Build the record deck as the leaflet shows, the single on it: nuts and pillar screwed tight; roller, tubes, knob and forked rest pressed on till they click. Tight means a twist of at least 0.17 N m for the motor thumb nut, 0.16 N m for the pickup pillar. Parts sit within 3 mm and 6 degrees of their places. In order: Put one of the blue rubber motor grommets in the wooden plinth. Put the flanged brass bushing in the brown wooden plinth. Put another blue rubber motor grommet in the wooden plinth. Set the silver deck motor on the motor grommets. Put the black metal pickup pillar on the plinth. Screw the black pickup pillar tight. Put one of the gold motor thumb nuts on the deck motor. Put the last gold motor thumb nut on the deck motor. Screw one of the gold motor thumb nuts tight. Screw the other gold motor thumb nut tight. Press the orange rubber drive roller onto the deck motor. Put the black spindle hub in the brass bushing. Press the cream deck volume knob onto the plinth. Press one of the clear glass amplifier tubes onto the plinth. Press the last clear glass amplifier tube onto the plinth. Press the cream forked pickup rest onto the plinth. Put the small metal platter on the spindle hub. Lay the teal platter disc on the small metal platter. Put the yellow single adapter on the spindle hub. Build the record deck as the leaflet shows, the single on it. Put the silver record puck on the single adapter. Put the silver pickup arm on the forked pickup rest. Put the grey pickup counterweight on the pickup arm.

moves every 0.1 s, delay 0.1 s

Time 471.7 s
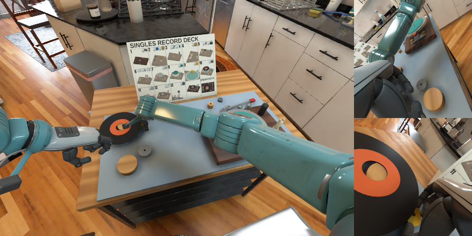C549 R461634363500600501459499591019t516523606i517569607m506544571e536575308 L444593300500600500422500437010t517471606i518435607m506457574e372545237 E482549

R509500500i501491498m500500497
R512500500m500500497
R511499500e513499505
R508492500m500500497
R507484500500501499500
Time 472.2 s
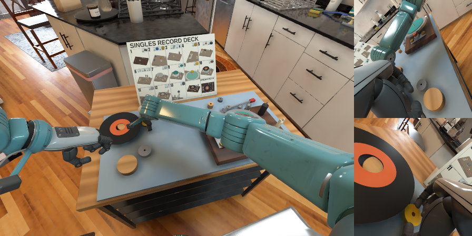C549 R465634363500600501459499591019t516523607i517569608m506544566e542575310 L444592300500600500422500437010t517471606i518435607m506457574e372545237 E482549

R515477498500504500500m500500497
R527474495499507500500
R538476492499510500500m500501499
R546478491500512500500
R550481490500513500500
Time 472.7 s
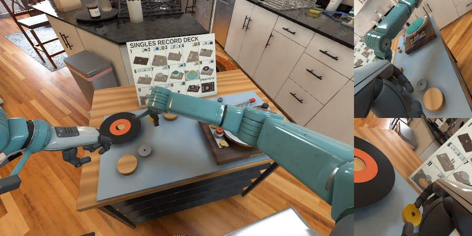C549 R479622360500600500470499596019t517523607i517569608m506544563e558574312 L444592300500600500422500437010t517471606i518435607m506457574e372545237 E482549

R552484490499513499500e543496497
R553486490499513499500e542495496
R553488489499513499500e541495493
R553489489499514500500e540495490
R553489490499514500500e539493488
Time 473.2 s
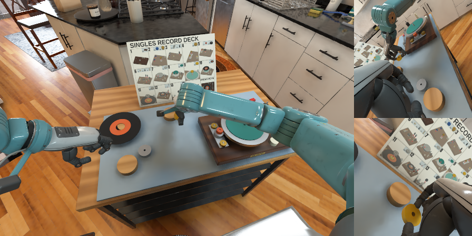C549 R507613354500600501494499600019t517523607i517569608m506545563e581572308 L444592300500600500422500437010t517471606i518435607m506457574e372545237 E482549

R554490489499514499500e539491486
R554491489499514499500e539488484
R554491489500514500500e539486482
R554492489500514500500e538483480
R553493490499514499500e536480480
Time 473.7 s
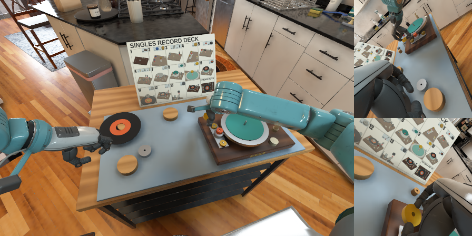C549 R535608349499600501520500598019t517523607i517569608m506545563e602566299 L444593300500600500422500437010t517471606i518435607m506457574e372545237 E482549

R552493490499513499500
R546494491500512500500
R539495492500510500500
R530497494499508499500
R521498496500505499500
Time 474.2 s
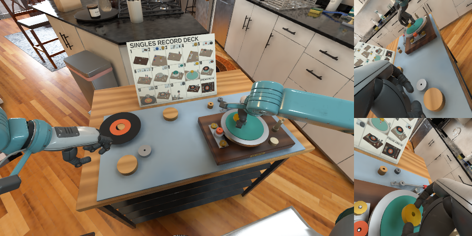C549 R560605344500600500540500592019t517523607i517569608m506545563e617554289 L444592300500600500422500437010t517471606i518435607m506457574e372545237 E482549

R511499498500503500500
hold
hold
hold
R500502501500500499500
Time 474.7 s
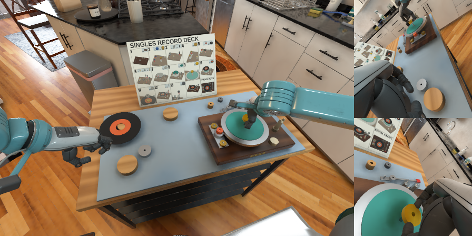C549 R564604343500600500544500590019t517523607i517569608m506545563e619552287 L444592300500600500422500437010t517471606i518435607m506457574e372545237 E482549

R500504501501500498500
R499505501
R499505500
R500505500
R500505500
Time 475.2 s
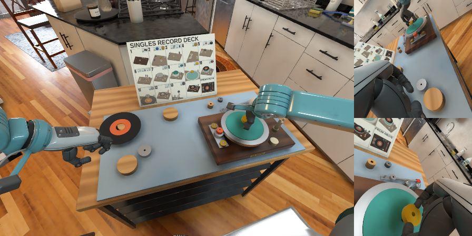C549 R564607343501600501544498590019t517523607i517569608m506545563e618554287 L444592300500600500422500437010t517471606i518435607m506457574e372545237 E482549

R500504500
hold
hold
hold
R500505500
R500509500
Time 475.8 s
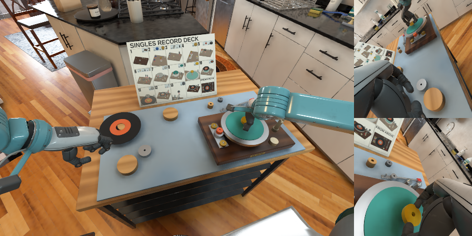C549 R564608343501600501544498590019t517523607i517569608m506545563e618554287 L444592300500600500422500437010t517471606i518435607m506457574e372545237 E482549

R500510500
R500508500t501506498i501493497
Rt500502499i500498499
Rt500499500i500501500
Rt500498500i500501500
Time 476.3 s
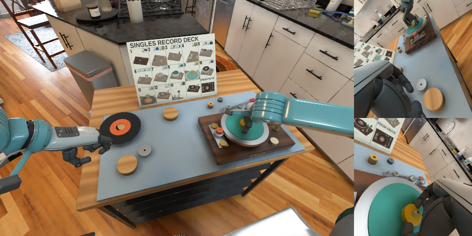C549 R564612343501600501544499590019t517523607i517570608m506545563e617556287 L444592300500600500422500437010t517471606i518435607m506457574e372545237 E482549

Rt500497500i500501500
Ri500502500
Rt498496500i499504500
Rt499498500m500499503
R500498500t501504500i501496500m500499511 L500500501500499500500
